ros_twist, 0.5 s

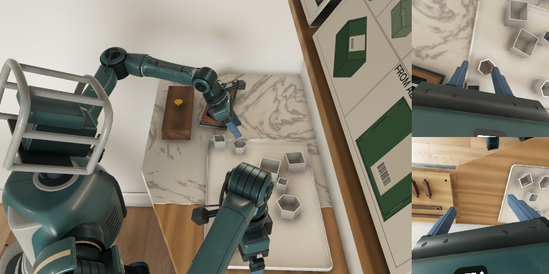R 370 -300 247, 0 0 -100, 0 100 0, 110. L 560 269 83, 47 -17 -86, -32 -95 1, 51. Base. Camera 162 -763 986, 21 73 -65, 96 -27 0

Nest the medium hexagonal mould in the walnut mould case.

right_twist: {linear: {x: 0.000, y: 0.000, z: 0.000}, angular: {x: 0.00, y: 0.00, z: 0.00}}
right_gripper: {position: 0.110}
left_twist: {linear: {x: 0.006, y: -0.040, z: -0.033}, angular: {x: 0.01, y: 0.00, z: -0.08}}
left_gripper: {position: 0.051}
cmd_vel: {linear: {x: 0.000, y: 0.000}, angular: {z: 0.000}}
